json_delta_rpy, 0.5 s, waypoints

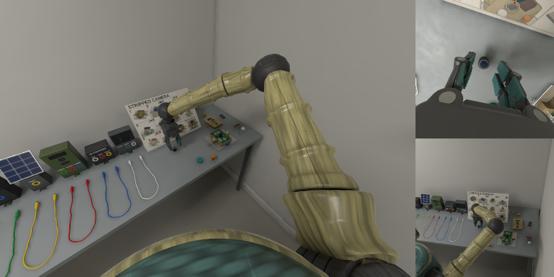R 771 34 59, 0 0 -100, 39 -92 0, 48. Base. Head -14 42. Camera 131 -21 653, 72 -18 -67, -24 -97 0

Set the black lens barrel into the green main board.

{"arm": {"position": {"x": 0.3, "y": 1.9, "z": -25.4}}}
